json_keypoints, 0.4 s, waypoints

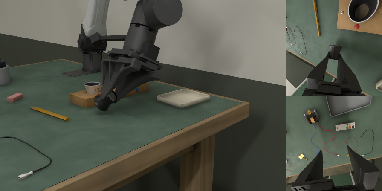R 400 -296 127, 3 1 -100, 2 100 1, 75. L 439 93 42, 7 -45 -89, 6 89 -45, 27. Camera 998 -303 248, -72 63 -29, 66 75 0
{"right": {"points": [396.9, -297.3, 246.7, 399.1, -343.8, 126.4, 401.0, -248.9, 127.2]}, "left": {"points": [431.0, 147.2, 148.9, 440.5, 114.3, 31.5, 437.7, 72.1, 52.6]}}

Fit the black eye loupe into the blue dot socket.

{"right": {"points": [396.9, -297.2, 246.7, 399.0, -343.7, 126.3, 400.9, -248.8, 127.1]}, "left": {"points": [440.2, 137.1, 151.6, 434.6, 104.1, 34.8, 441.9, 70.2, 50.2]}}
